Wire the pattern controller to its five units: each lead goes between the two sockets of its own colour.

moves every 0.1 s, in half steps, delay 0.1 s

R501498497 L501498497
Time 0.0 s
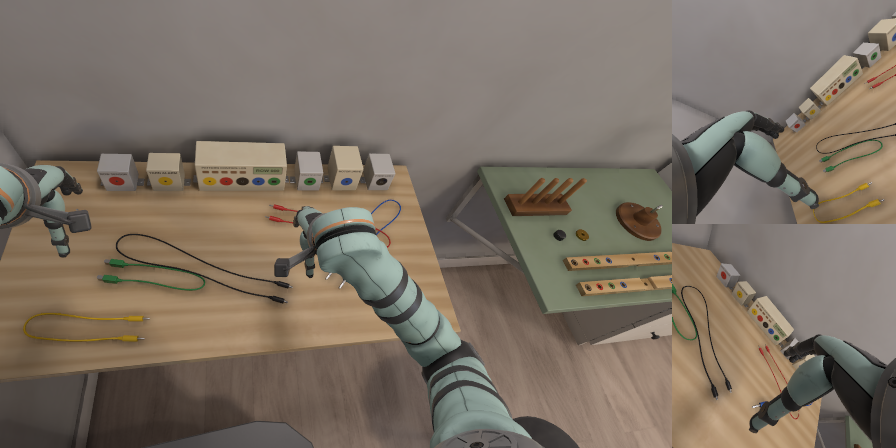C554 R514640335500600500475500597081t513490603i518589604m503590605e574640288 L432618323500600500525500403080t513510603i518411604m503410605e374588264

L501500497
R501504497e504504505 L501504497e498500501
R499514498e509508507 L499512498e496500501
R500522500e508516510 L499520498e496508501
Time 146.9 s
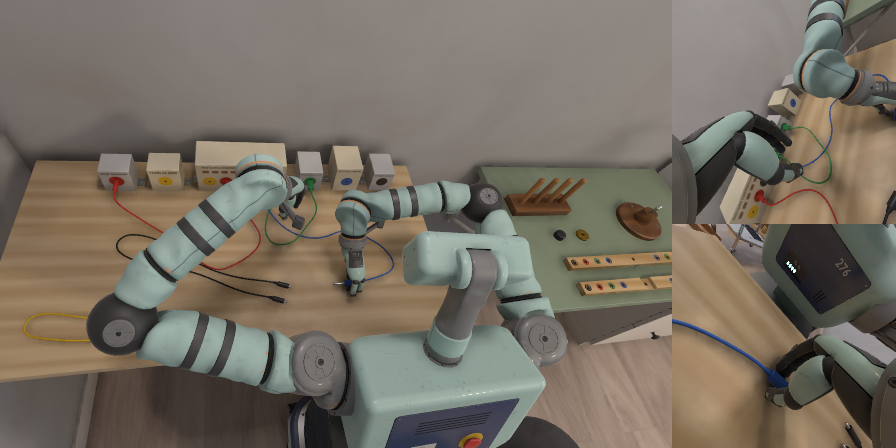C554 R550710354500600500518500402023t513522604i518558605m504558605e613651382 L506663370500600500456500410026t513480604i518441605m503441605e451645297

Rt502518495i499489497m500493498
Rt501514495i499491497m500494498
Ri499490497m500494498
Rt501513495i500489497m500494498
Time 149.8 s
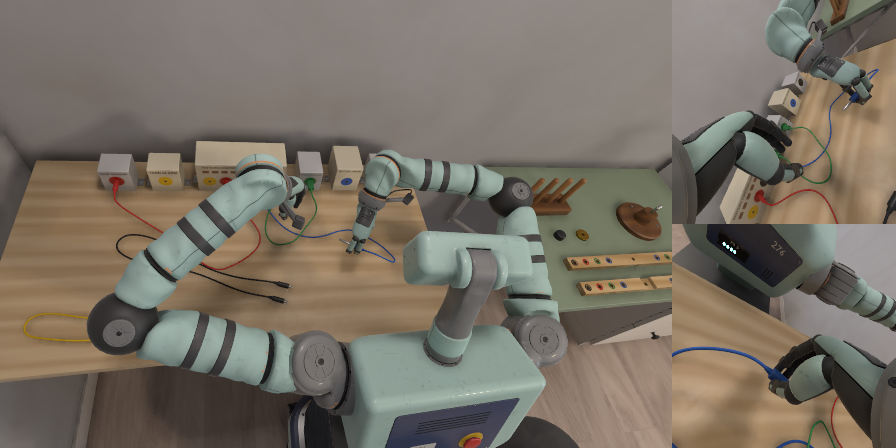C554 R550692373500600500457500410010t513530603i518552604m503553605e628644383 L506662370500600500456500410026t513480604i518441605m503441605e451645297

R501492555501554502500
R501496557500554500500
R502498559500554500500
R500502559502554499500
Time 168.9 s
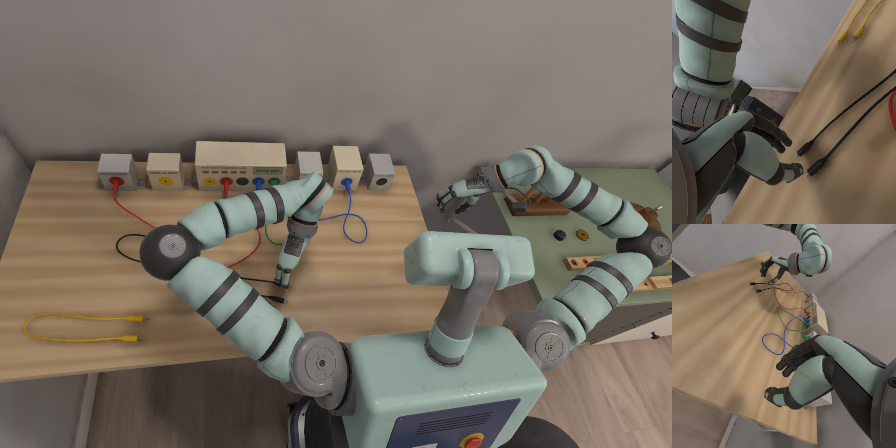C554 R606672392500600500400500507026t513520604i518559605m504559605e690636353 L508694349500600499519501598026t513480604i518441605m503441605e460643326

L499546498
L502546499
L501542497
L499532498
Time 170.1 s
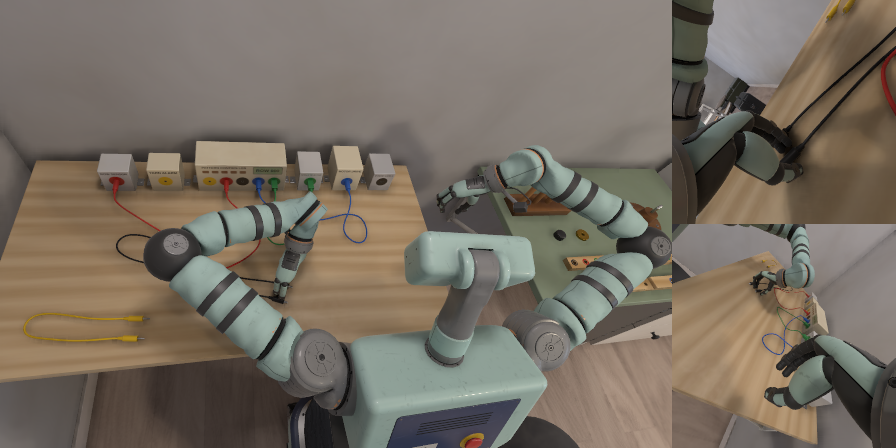C554 R606672392500600500400500507026t513520604i518559605m504559605e690636353 L508710349500600500519500598025t512480604i518441605m503442605e459651329

Lm500505500
Lt501496500i500504500m500505500
Lt501495500i500504500m500505500
Li500504500m500505500
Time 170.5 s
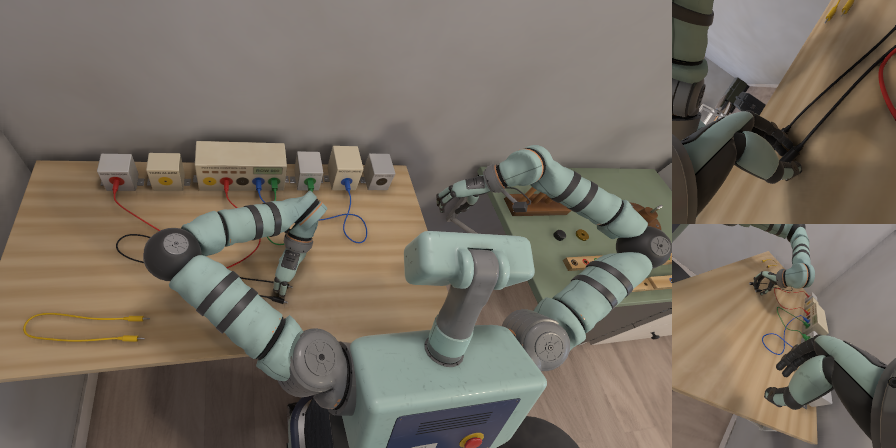C554 R606672392500600500400500507026t513520604i518559605m504559605e690636354 L508710349500600500519500598018t512477604i518446605m503447605e459651329

Lt501495500i500504500m500505500
Lt500495500i500504500m500505500
Lt500495500i500504500m500505500
Lt500499500i500505500m501500500
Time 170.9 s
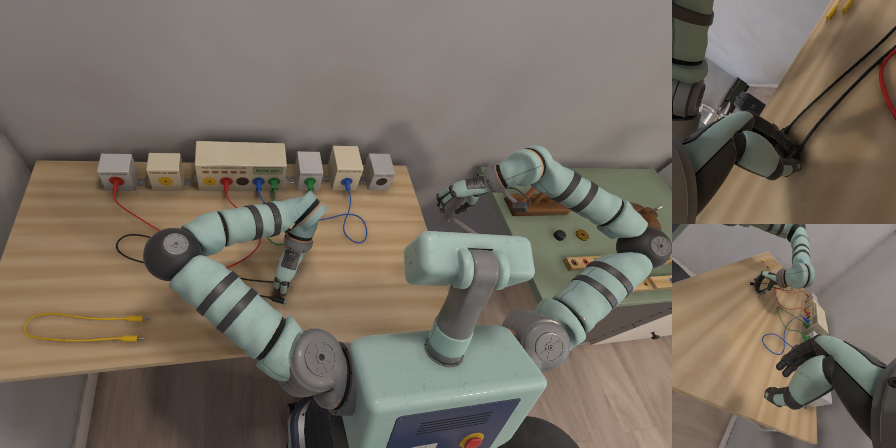C554 R606672392500600500400500507026t513520604i518559605m504559605e690636353 L508710349500600500519500598010t512474605i518450605m503452606e459651329

Lt501493498i500502499m500502499
Lt502484495i499507497m500505498
Lt503475490i499512494m500508496
Lt503474489i499514494m501508496
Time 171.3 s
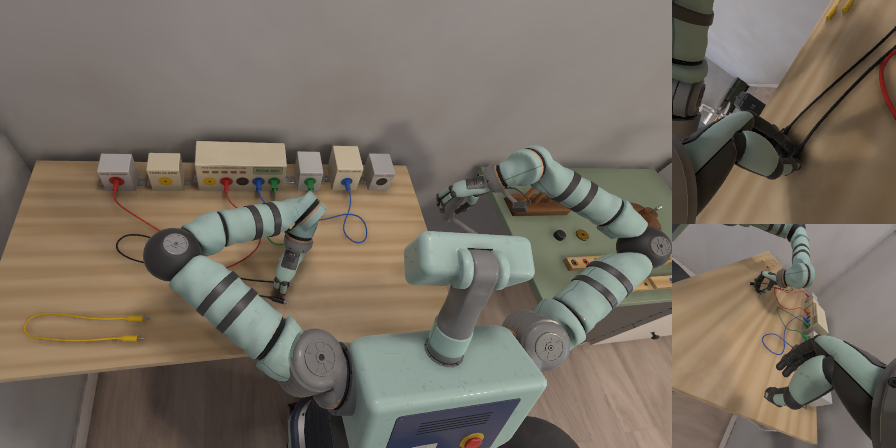C554 R606672392500600500400500507026t513520604i518559605m504559605e690636354 L508710349500600500519500598007t513473605i517452605m503453606e459651329

L499498496m501509495
L499490498i499514494
L498478501
L493460509502492499500t502476490i500515494
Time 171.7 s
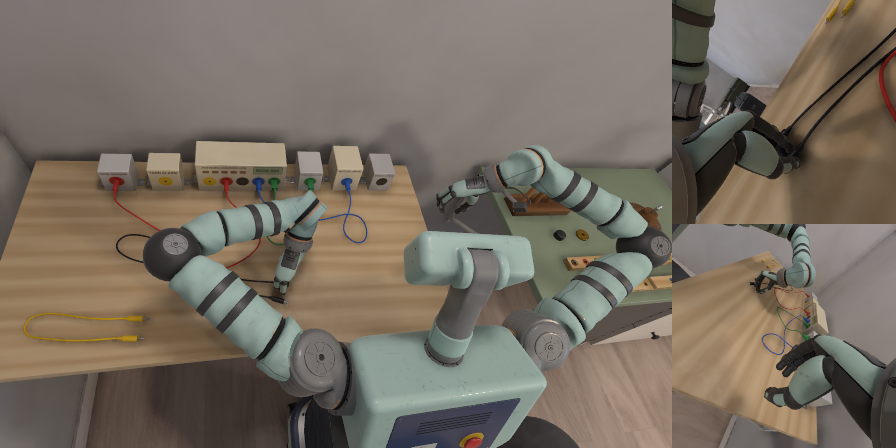C554 R605672392500600500400500507026t513520604i518559605m504559605e690636353 L508708349500600500519500598006t513471604i516452605m503453605e459651329

L489448517503480501500
L484448525500464500500
L477454532500452500500
L473462537500448500500
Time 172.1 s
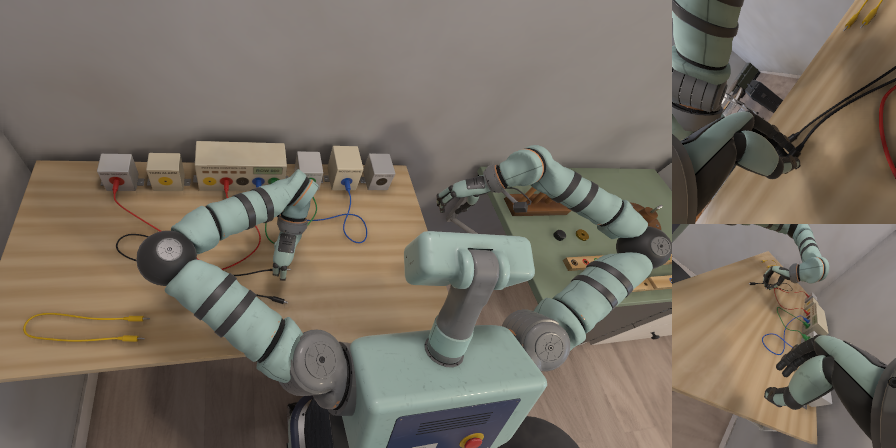C554 R606672392500600500400500507026t513520604i518559605m504559605e690636353 L504698354500600501498499600006t513471604i517452605m503454605e458647326

L472470540500446500500
L472476540500444500500
L474480539501446502500
L474484541501446502500
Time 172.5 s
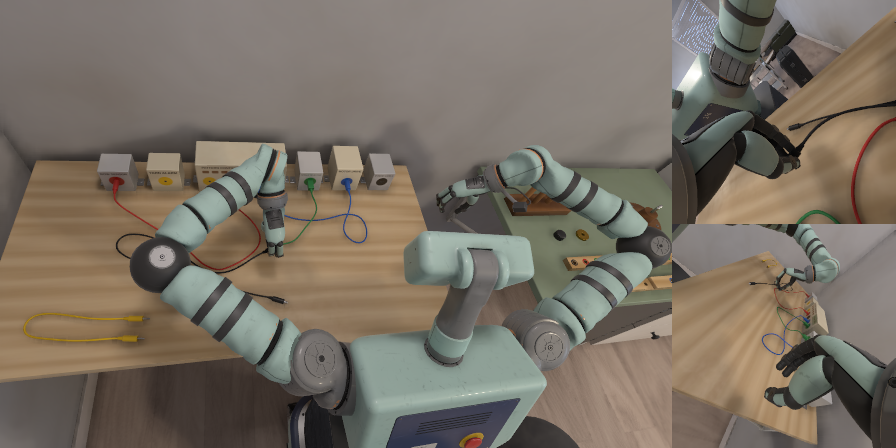C554 R605672392500600500400500507026t513520604i518559605m504559605e690636353 L498692364500600500457500590006t513471604i517452605m503454605e456648323

L473488542500446500500e501502502
L471492544500446500500
L471494544503446501500
L473496544503446501500
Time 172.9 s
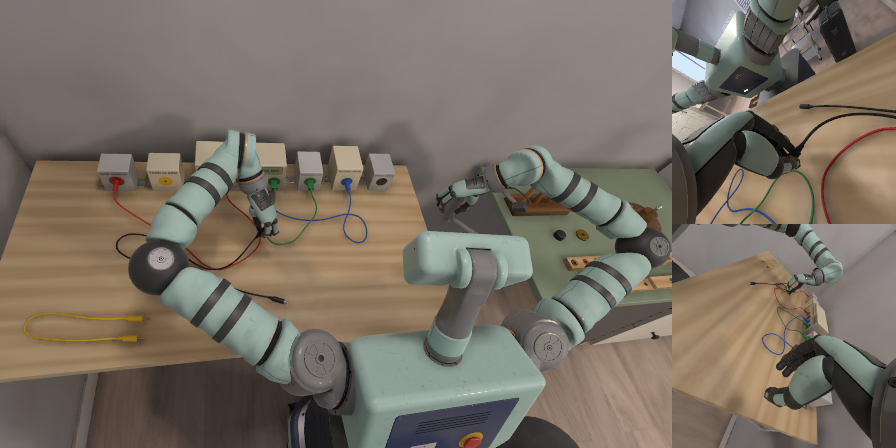C554 R605672392500600500400500507026t513520604i518559605m504559605e690636354 L492690374500600499424500565006t513471604i517452605m503454605e456649322

L472500546500444500500t501476490m501508496
L471504549500446500500
L471508551503446501500
L470512553503446501500
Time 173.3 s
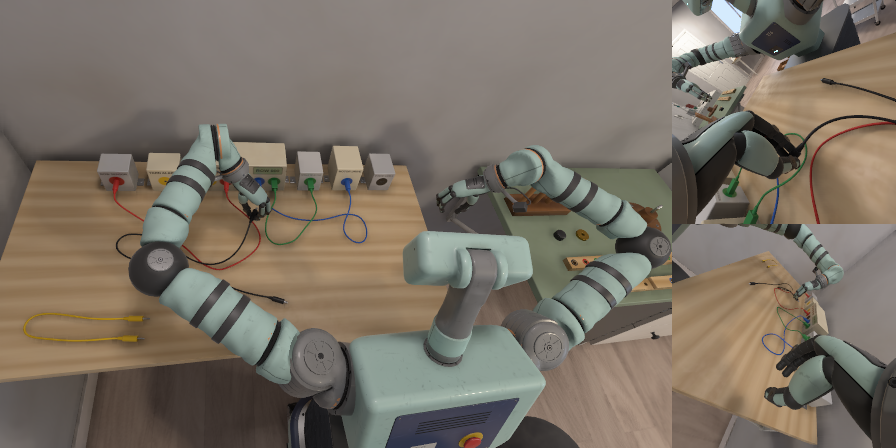C554 R605672392500600500400500507026t513520604i518559605m504559605e690636354 L485691385500600499404500527006t513471604i517452605m504453605e455651322

L471516555502448499500
L475526556500460500500
L478530552501476502500
L486526537503488501500
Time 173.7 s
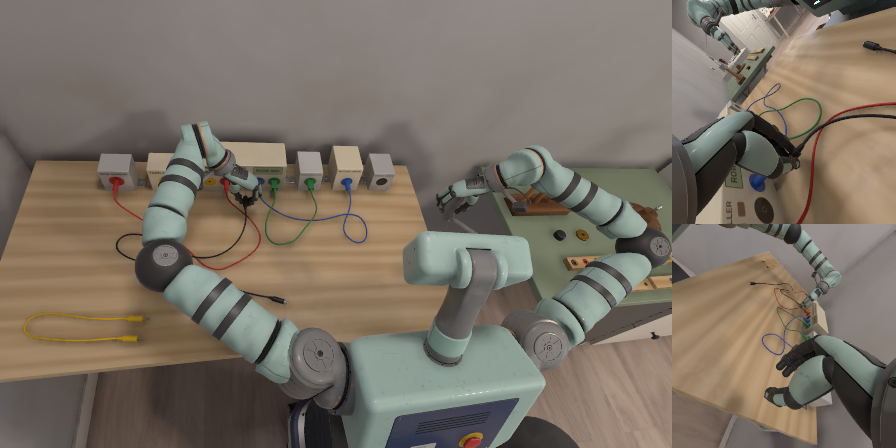C554 R605672392500600500400500507026t513520604i518559605m504559605e690636354 L479696398501600499400500493006t513471604i517452605m504453605e456655326

L495518521
L500506506
L504500499
hold
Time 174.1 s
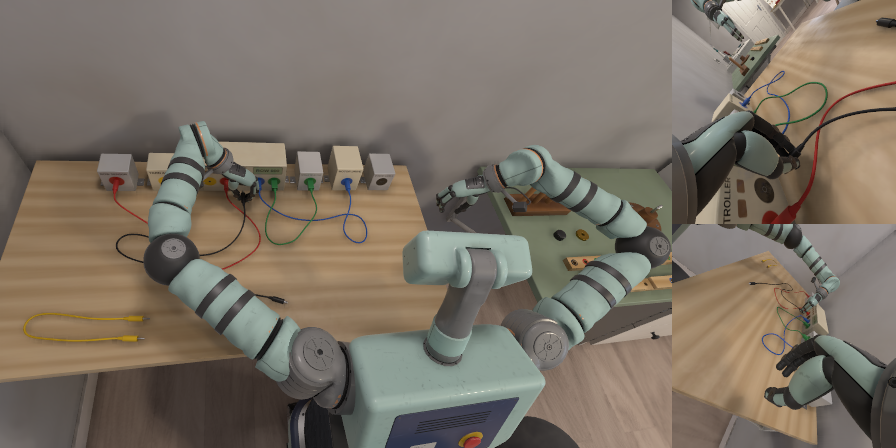C554 R605672392500600500400500507026t513520604i518559605m504559605e690636354 L477700402500600500401500490006t513471604i517452605m504453605e457657330

hold
L501498497
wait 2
L500498506
L497498514
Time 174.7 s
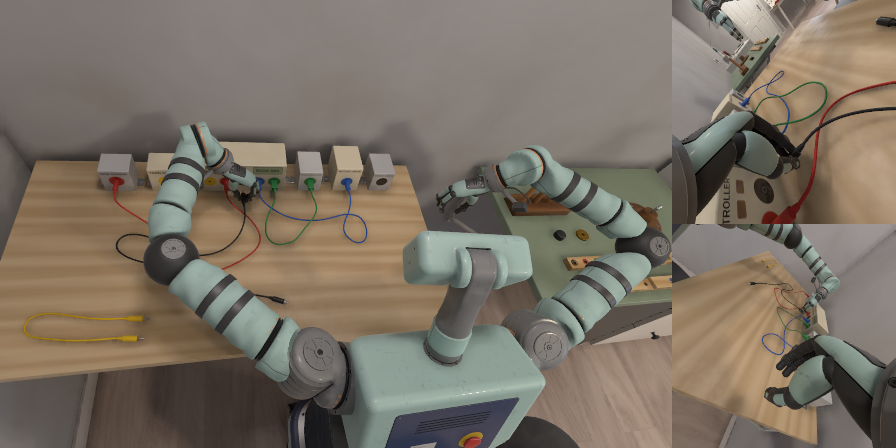C554 R605672392500600500400500507026t513520604i518559605m504559605e690636354 L477700402500600500401500490006t513471604i517452605m504453605e457657330

L497498520498500501500
L497500522
L497498520
L497496514
